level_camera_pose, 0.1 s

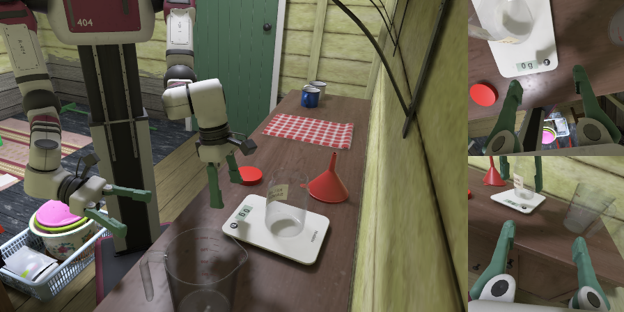R -200 431 530, 95 24 -20, -20 0 -98, 100. L -6 404 580, 19 98 -8, -39 0 -92, 90. Camera 518, 1 48 88, 100 -2 0
R450608382595524480480500402100 L498601395519598492461500408090

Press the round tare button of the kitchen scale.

L499601395519598492461500408100
